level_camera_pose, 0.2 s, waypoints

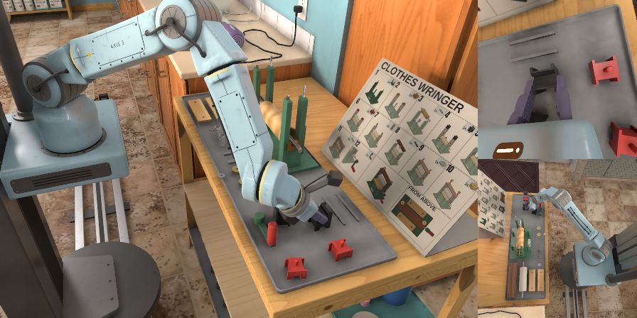R 181 596 614, 67 71 23, 33 0 -95, 33. Base. Camera 644, 0 58 81, 100 -1 0
R545649404567571523533500405033 B500500500

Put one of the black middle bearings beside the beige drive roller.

R545648404567571522532500405025
